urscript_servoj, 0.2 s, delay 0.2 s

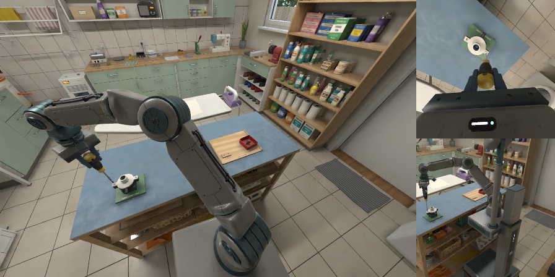R joints -26 40 42 70 -27 76 22, 455 458 261, 4 3 -100, -70 72 0, 31. Torso joints 553. Base. Head -18 44. Camera 2 126 708, 68 -22 -70, -30 -95 0
servoj([-0.4482, 0.6947, 0.7365, 1.2290, -0.4759, 1.3351, 0.3820])
rq_move(183)
set_torso([0.553])
set_base([0.000, 0.000, 0.0000])
set_head([-0.3078, 0.7697])

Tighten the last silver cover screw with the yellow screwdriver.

servoj([-0.3404, 0.7713, 0.9528, 1.2195, -0.5867, 1.3842, -0.4885])
rq_move(205)
set_base([0.000, 0.000, 0.0005])
